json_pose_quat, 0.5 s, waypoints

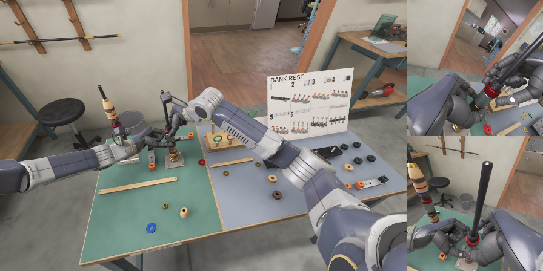R 616 2 185, 0 49 -87, 100 0 0, 20, tips 14 23 124, 15 72 126, 6 43 72, -10 40 62, -22 40 56. L 619 10 128, -9 -92 -38, -100 10 0, 14, tips 15 -26 125, 15 -65 126, 6 -45 63, -10 -43 56, -22 -42 50. Base. Head -12 45. Camera 114 -17 646, 69 -15 -71, -21 -98 0
{"right": {"position": [0.616, 0.002, 0.185], "rotation": [0.180, -0.685, -0.684, -0.177], "gripper": 0.020, "thumb": [0.014, 0.023, 0.124], "index": [0.015, 0.072, 0.126], "middle": [0.006, 0.043, 0.072], "ring": [-0.010, 0.040, 0.062], "little": [-0.022, 0.040, 0.056]}, "left": {"position": [0.619, 0.010, 0.128], "rotation": [0.415, 0.558, -0.614, 0.373], "gripper": 0.014, "thumb": [0.015, -0.026, 0.125], "index": [0.015, -0.065, 0.126], "middle": [0.006, -0.045, 0.063], "ring": [-0.010, -0.043, 0.056], "little": [-0.022, -0.042, 0.050]}, "base": [0.000, 0.000, 0.000], "head": [-0.208, 0.787]}

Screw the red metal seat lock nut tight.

{"right": {"position": [0.620, 0.002, 0.186], "rotation": [0.237, -0.378, -0.890, -0.099], "thumb": [0.015, 0.023, 0.125], "index": [0.015, 0.071, 0.126], "middle": [0.006, 0.044, 0.074], "ring": [-0.010, 0.040, 0.066], "little": [-0.021, 0.039, 0.059]}, "left": {"position": [0.618, 0.010, 0.127], "gripper": 0.000, "thumb": [0.017, -0.040, 0.122], "index": [0.018, -0.048, 0.121], "ring": [-0.010, -0.043, 0.055]}, "base": [0.000, 0.000, -0.001]}
